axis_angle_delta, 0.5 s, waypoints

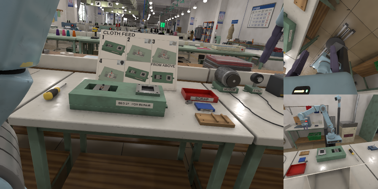R 226 -444 256, 26 2 -97, -64 -75 -18, 62. Base. Camera -56 -174 298, 93 -1 -36, 3 -100 8

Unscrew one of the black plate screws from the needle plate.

position: 12.7 13.6 0.2; rotation: -0.03 0.47 -0.88 7.8; gripper: 1.5
base: 0.0 0.0 0.0
